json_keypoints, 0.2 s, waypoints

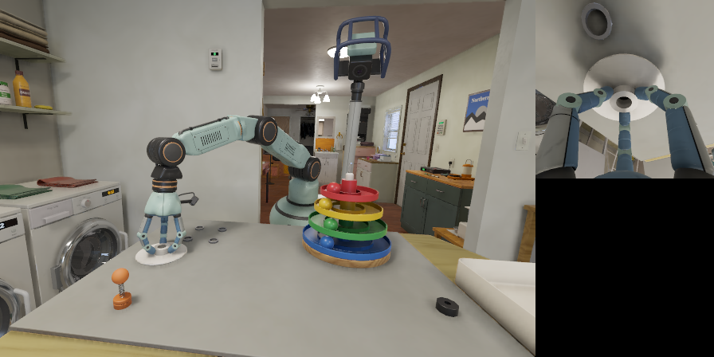R 551 -387 30, 7 -5 -100, 89 45 4, 35, tips 0 -27 146, 21 12 146, -22 13 146. Base. Camera 1110 -45 321, -98 -11 -17, -12 99 2
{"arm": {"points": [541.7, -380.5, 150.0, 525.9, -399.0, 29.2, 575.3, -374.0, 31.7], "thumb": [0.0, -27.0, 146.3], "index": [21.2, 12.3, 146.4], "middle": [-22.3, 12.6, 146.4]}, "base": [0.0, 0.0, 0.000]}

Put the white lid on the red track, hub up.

{"arm": {"points": [541.5, -377.4, 168.0, 532.5, -392.7, 47.6, 568.6, -374.1, 49.3], "thumb": [0.0, -19.5, 143.8], "index": [11.2, 6.4, 142.0], "middle": [-14.4, 8.4, 143.1]}}
